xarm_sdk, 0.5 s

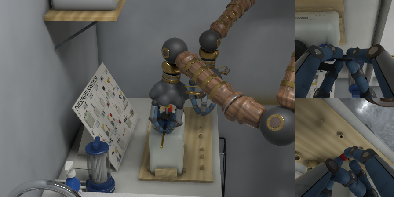R 540 80 142, 0 14 -99, -38 92 13, 0, tips 0 34 121, 12 -1 181, 0 27 179, -19 0 184. L 532 410 234, 12 4 -99, -93 36 -9, 17, tips 0 18 178, 18 0 178, -1 -18 178, -19 -1 178. Base. Camera -191 1672 1084, 47 -76 -45, -86 -52 -3
right.set_servo_cartesian([540.2, 80.4, 142.4, 172.6, 3.0, -158.1])
right.set_gripper_position(0)
right.move_thumb(0.0, 34.1, 120.7)
right.move_index(11.9, -0.9, 180.5)
right.move_middle(-0.1, 27.1, 178.9)
right.move_ring(-18.8, -0.4, 183.7)
left.set_servo_cartesian([531.6, 409.6, 233.9, -174.5, 4.3, -110.7])
left.set_gripper_position(75)
left.move_thumb(0.0, 18.4, 178.2)
left.move_index(18.0, 0.3, 178.3)
left.move_middle(-0.9, -18.3, 178.0)
left.move_ring(-18.6, -0.6, 178.3)
base.move(0.0, 0.0, 0.0)

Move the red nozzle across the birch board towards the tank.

right.set_servo_cartesian([482.9, 186.8, 158.7, 153.5, 2.5, -161.5])
right.move_thumb(0.0, 34.0, 120.8)
right.move_index(1.4, -1.2, 175.1)
right.move_middle(0.0, 27.0, 178.9)
right.move_ring(-9.9, -0.2, 179.8)
left.set_servo_cartesian([531.7, 409.7, 233.9, -174.5, 4.3, -110.7])
left.set_gripper_position(10)
left.move_thumb(-1.0, 14.5, 176.2)
left.move_index(12.1, -4.5, 175.3)
left.move_middle(3.4, -13.6, 175.6)
left.move_ring(-12.7, 4.2, 175.4)
